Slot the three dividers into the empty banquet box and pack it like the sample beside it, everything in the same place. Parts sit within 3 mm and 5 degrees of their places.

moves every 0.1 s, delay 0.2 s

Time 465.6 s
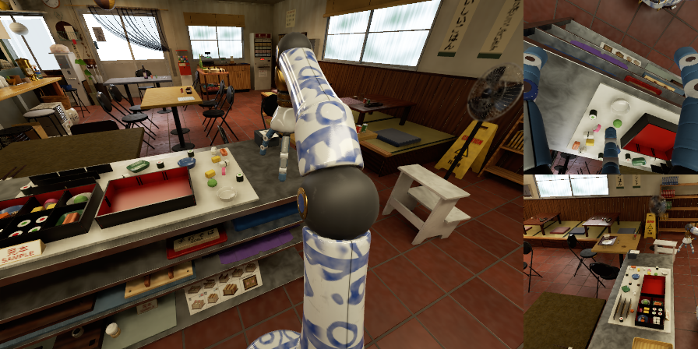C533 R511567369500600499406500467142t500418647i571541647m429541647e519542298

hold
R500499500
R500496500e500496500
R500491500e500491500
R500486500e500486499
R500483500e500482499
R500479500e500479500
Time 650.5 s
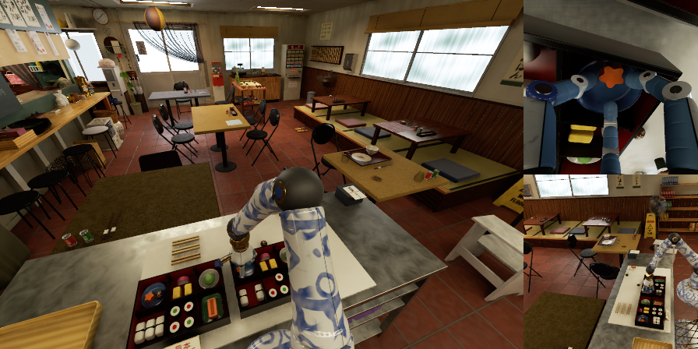C533 R475686365499600509495491599037t500474647i523514646m477513647e513559325

R499504500t500504499i496497499m505497499
R499504500t500502500i499499500m502499500
Rt500504499i496498499m504498499
Rt500499500i500500501m499501500
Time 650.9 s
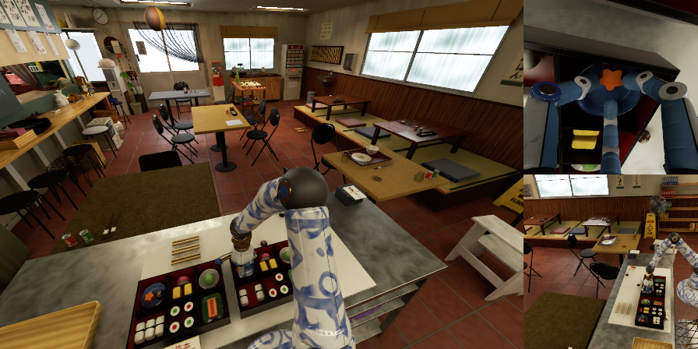C533 R475687365496600507500493600029t500477646i520512646m481511646e515560326

hold
R501500500500501500500
R501500500500505500500i500499500
R502500499500509500500
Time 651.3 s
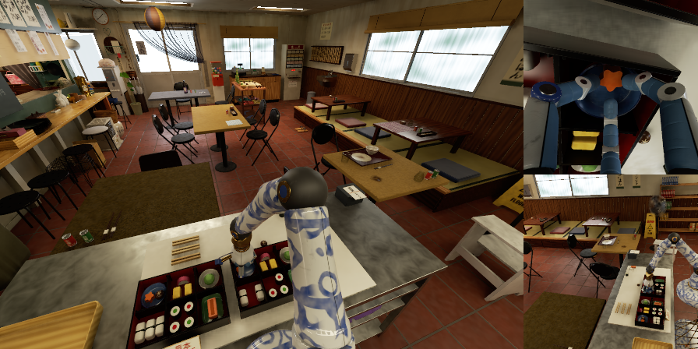C533 R475687365496600507500493600029t500477646i520512647m481511646e515560326

R501500499500507500500
R501499500t500499500i501500500m498501500
R500495500i501501500
R500489500
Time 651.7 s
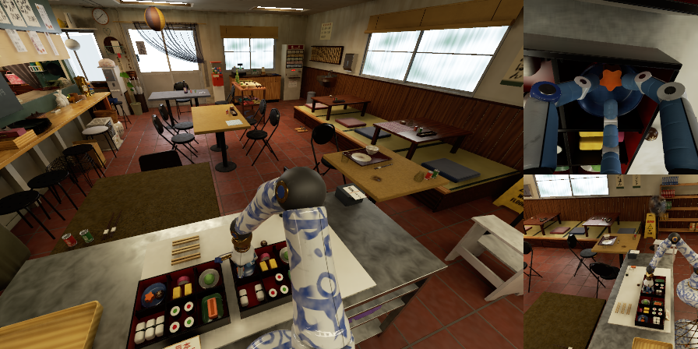C533 R476687365496600508509493599030t500476646i520511647m480511646e514559326

R500483500
R500481500
R500487500
hold
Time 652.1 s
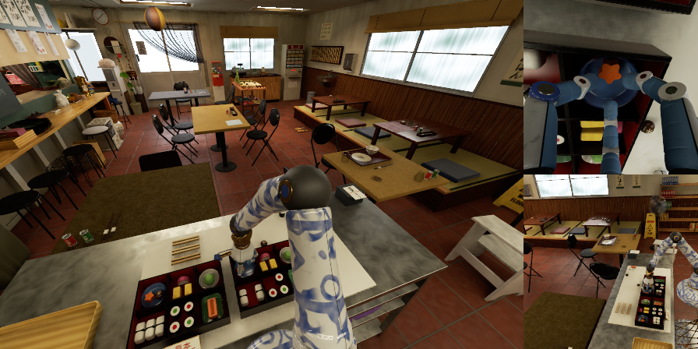C533 R475681365496600508509493599033t500476646i521512647m479512646e516556322

hold
hold
R503495505500494499500t500494500i505503500m495503500
R506490512500486499500t500493500i506504500m494503500e515503504
R511492520500476498500e522508510
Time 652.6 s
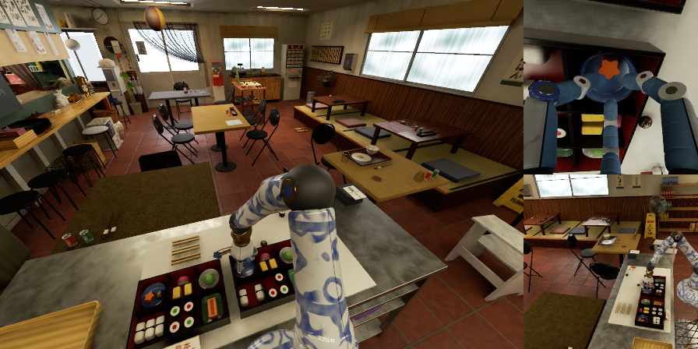C533 R476679365496600507508493599033t500476646i521512647m479512646e517556322

R516496527500467497500
R517498531500462497500
R517498532501461497500
R517498532501460497500
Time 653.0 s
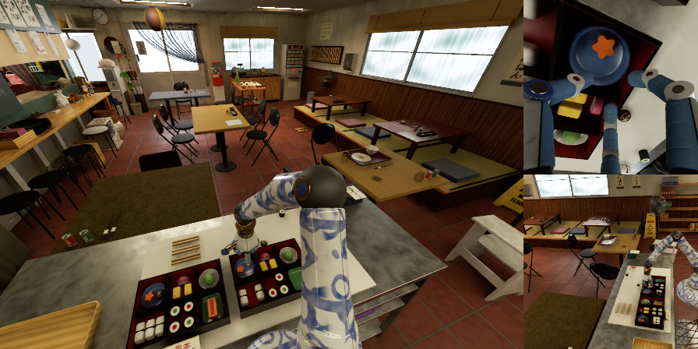C533 R480677373497600506475493597046t500469646i527516647m473515646e524559325

R518498532501459497500
R518498532501459497500
R517499532500460497500e519525515
R516502530500462498500e517527515
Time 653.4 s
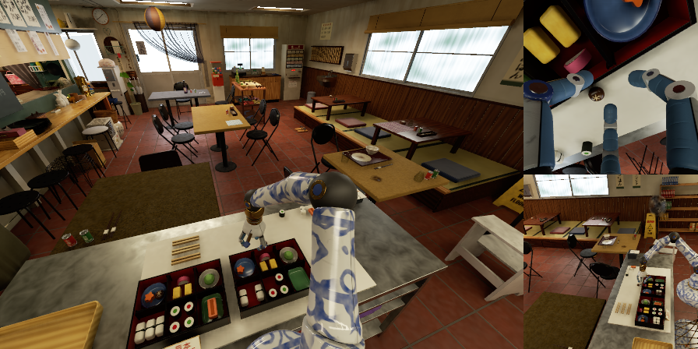C533 R488676388497600505420495560047t500469646i527516647m473515646e535569333

R515507528501466498500e512526513
R510515518501477498500
R504520508501489499500
R501514502501496500500
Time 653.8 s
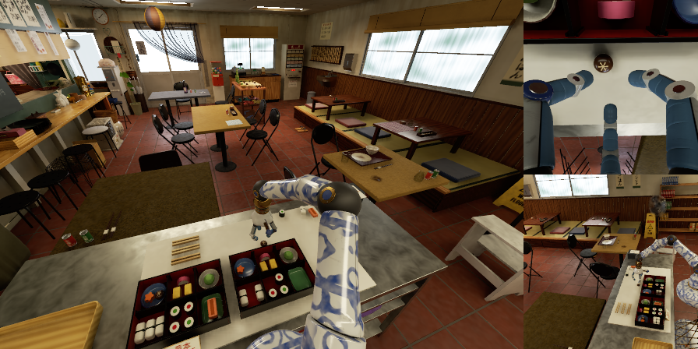C533 R495677401498600504401497512047t500469646i527516647m473515646e540581339

R501505500
hold
hold
hold
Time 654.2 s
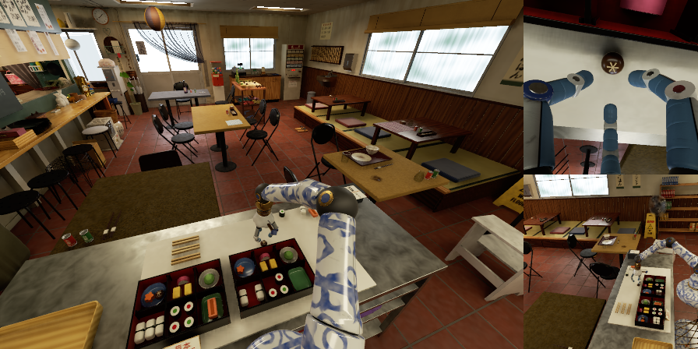C533 R496682402498600504400497506047t500469646i527516647m473515646e541583340

hold
R498512499500499500500
R497524499500498500500
R498524499500498500500
R499517499500498500500
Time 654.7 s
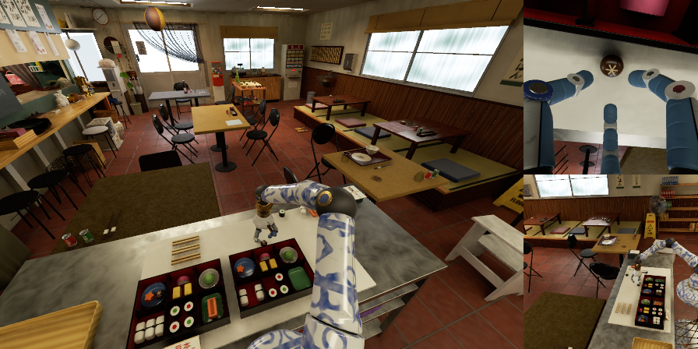C533 R495687401498600504400497505047t500469646i527516647m473515646e540585342

R499508499
hold
hold
Rt500502500i497498500m502499500
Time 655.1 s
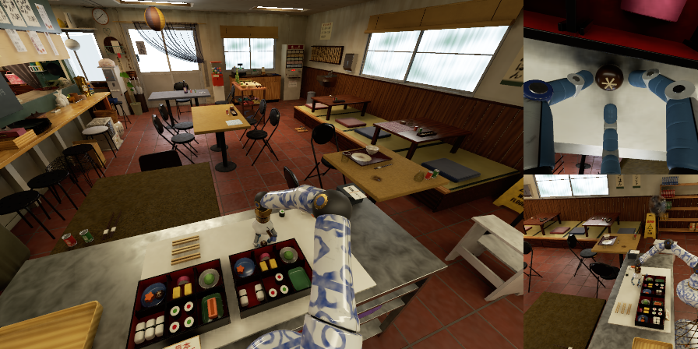C533 R495692401498600504400497503047t500469646i527516647m473515646e539587343

Rt500505500i495497500m504498500
hold
Rt500505500i495497500m504498500
Rt500505500m504498500
Rt500499500i499499499m504498500
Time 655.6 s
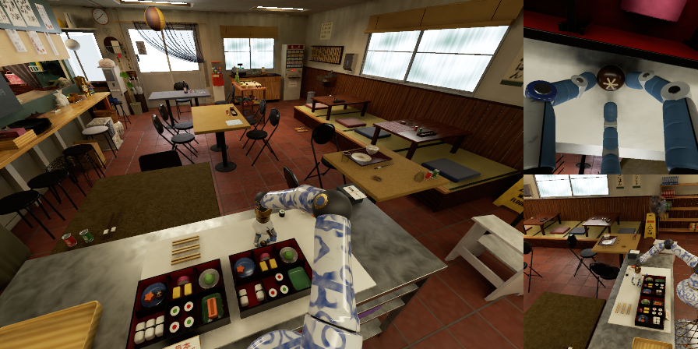C533 R495692401498600504400497503038t500473646i523514647m476513646e539587343

Rt500502499i496497498m502499499
Rt500503499i495496498m502499499
Rt500505499m502499499
hold
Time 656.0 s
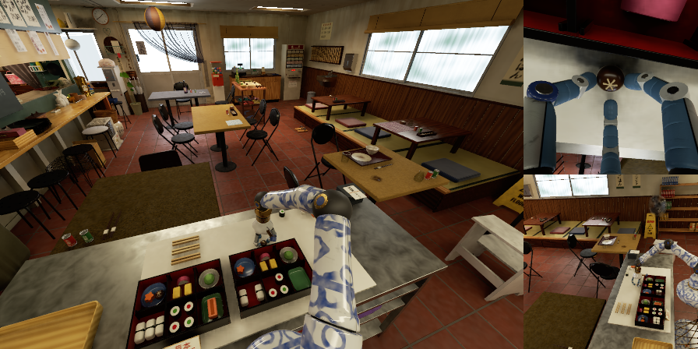C533 R495692401498600504400498503034t500474647i521513646m480511646e539587343

Ri497496499
hold
Ri497495499
R500499500
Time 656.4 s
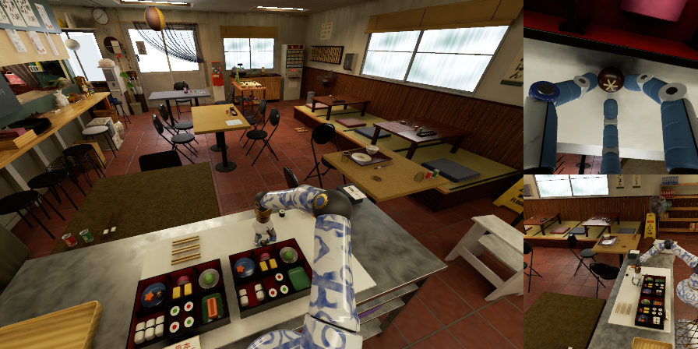C533 R495692401498600504400498503031t500475647i520514647m481511645e539587343

R500492500
R500482499500499500500
R498470496500497500500
R495462490500492500500e505479488
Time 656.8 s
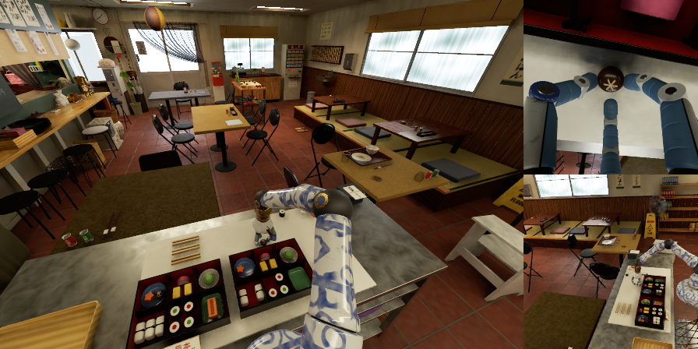C533 R495688401498600504400498502031t500475647i520513647m481511645e540585342

R488468475499480499500e507479487
R481478462499468499500e507481487
R477489455499462500500
R476496453499460500500
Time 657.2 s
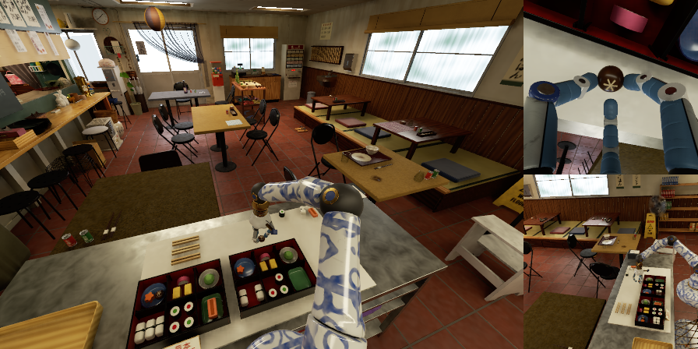C533 R491676394497600503402498482031t500475647i520513647m481511645e541578338

R477499455499461500500i498495498
R479501458499465500500
R484505468499474501500
R490508479499483501500e502507504
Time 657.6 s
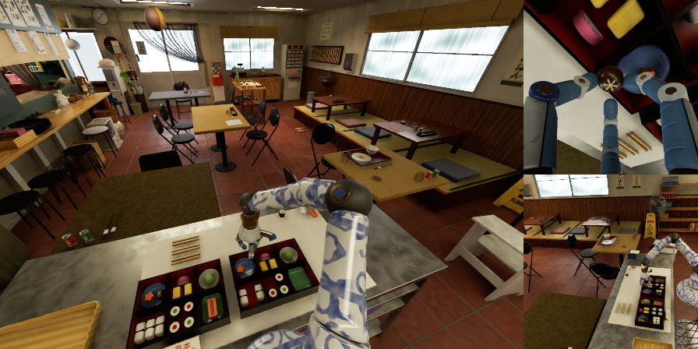C533 R481674374496600502427498431031t500475647i520513647m481511645e543572334

R495507490499491500500e502507504
hold
hold
hold
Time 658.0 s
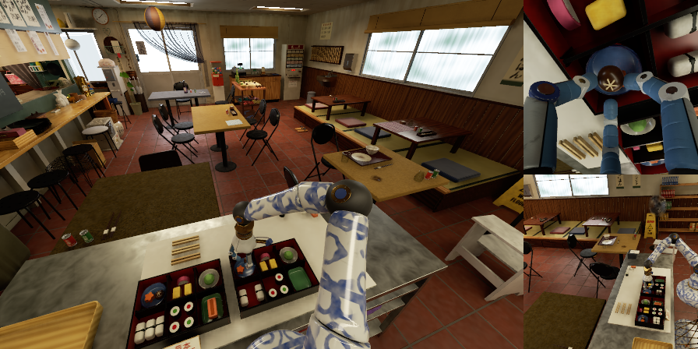C533 R477677367496600500444498417031t500475647i521513647m481511645e543573334

R501507500500500501500
R500515500502500502500
R500517499503499502500
R500515499503499502500
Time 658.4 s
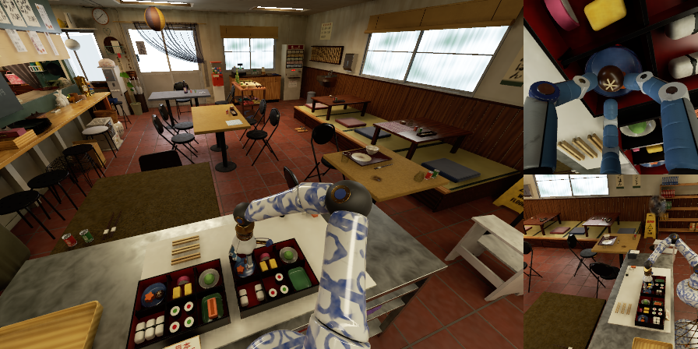C533 R478679367495600500444497417031t500475647i521513647m481511645e543574334

R500511499
R501508500501500501500
hold
Rt500503499i498497499
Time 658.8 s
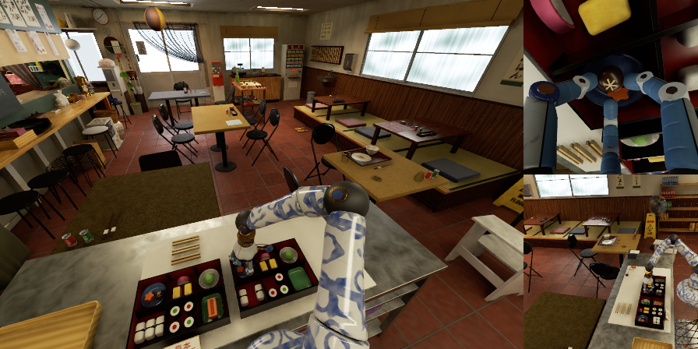C533 R478685366492600504445499416031t500475647i521513647m481511645e543576336

Rt500501500i499499500
Rt500499500i501500500m499500500
Rt500498500i501500500m499501500
Rt500498500i502501500m498501500
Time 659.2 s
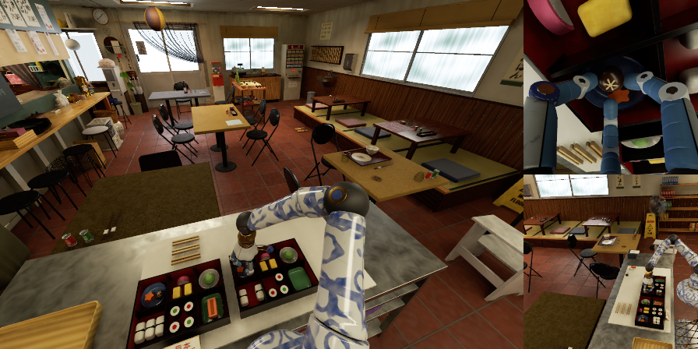C533 R478685366492600504445499416032t500474647i521513647m481511645e543576336

Rt500498500i502501500m497502500
Rt500498500i502501500
Ri502501500m497502501
Rm497502501
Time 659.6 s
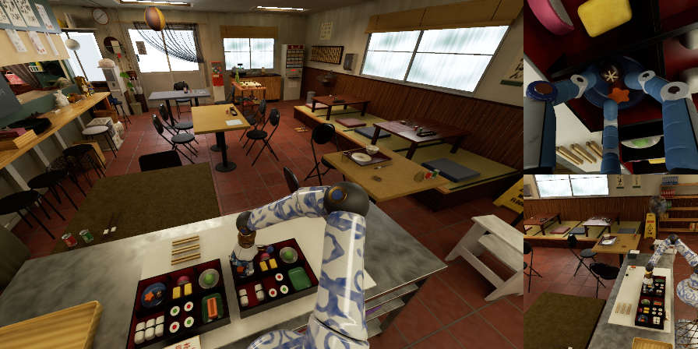C533 R478685366492600504445499416037t500472647i523514647m479512645e543576336

hold
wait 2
R500490500500500499500
R499479500499500498500
R499470500498500496500
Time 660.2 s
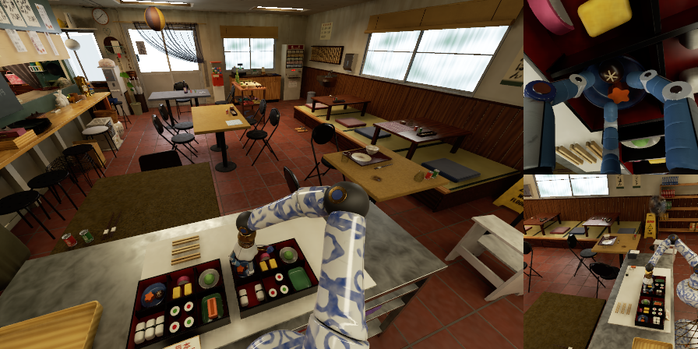C533 R478685366492600504445499416041t500471647i525515647m476514646e543576336

R499466500498500495500
R499469501498500496500e499490493
R500476500498500497500m499500500
R500487500
